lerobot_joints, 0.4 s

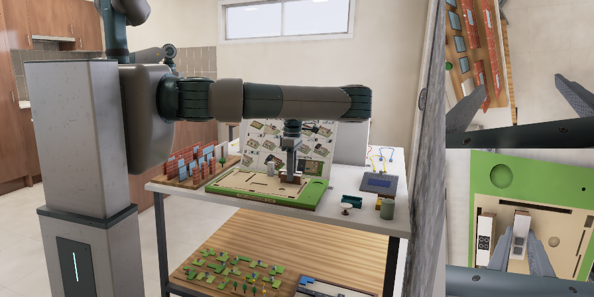R joints 84 67 -96 111 -97 80 -41, 528 -408 40, 0 0 -100, -100 7 0, 25. L joints 101 33 -84 78 -83 103 -134, 693 234 283, 0 0 -100, 0 100 0, 128. Torso joints 687. Base. Camera -719 -655 478, 89 39 -25, 39 -92 -2
{"right_j1.pos": 84.1, "right_j2.pos": 66.5, "right_j3.pos": -96.4, "right_j4.pos": 111.4, "right_j5.pos": -96.8, "right_j6.pos": 80.0, "right_j7.pos": -40.6, "right_grip.pos": 19, "left_j1.pos": 101.0, "left_j2.pos": 33.4, "left_j3.pos": -84.4, "left_j4.pos": 78.4, "left_j5.pos": -83.3, "left_j6.pos": 103.2, "left_j7.pos": -133.7, "left_grip.pos": 100, "t1.pos": 687.3, "forward.pos": 0.0, "left.pos": 0.0, "turn_left.pos": 0.0}

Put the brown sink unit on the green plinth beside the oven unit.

{"right_j1.pos": 83.1, "right_j2.pos": 66.4, "right_j3.pos": -96.7, "right_j4.pos": 111.1, "right_j5.pos": -97.6, "right_j6.pos": 79.0, "right_j7.pos": -40.6, "right_grip.pos": 12, "left_j1.pos": 101.0, "left_j2.pos": 33.4, "left_j3.pos": -84.4, "left_j4.pos": 78.4, "left_j5.pos": -83.3, "left_j6.pos": 103.2, "left_j7.pos": -133.7, "left_grip.pos": 100, "t1.pos": 687.3, "forward.pos": 0.0, "left.pos": 0.0, "turn_left.pos": 0.0}
